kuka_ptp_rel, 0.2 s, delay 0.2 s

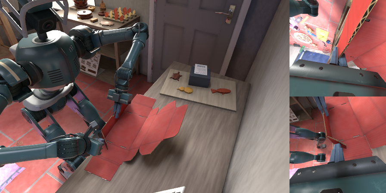R joints 78 59 -84 101 -58 63 -63, 445 -155 60, -7 70 -71, 100 8 -1, 0. L joints 103 37 -113 117 -84 38 -7, 400 8 46, 8 -55 -83, 99 13 1, 3. Torso joints 283. Base. Camera 843 -484 742, -37 65 -66, 86 51 2

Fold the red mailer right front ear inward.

R: PTP_REL {A1 -0.08, A2 -4.34, A3 0.32, A4 -1.23, A5 -0.41, A6 1.25, A7 -0.33}
L: PTP_REL {A1 0.00, A2 -0.03, A3 0.04, A4 -0.07, A5 0.10, A6 0.05, A7 -0.07}
L: GRIP(1.3)
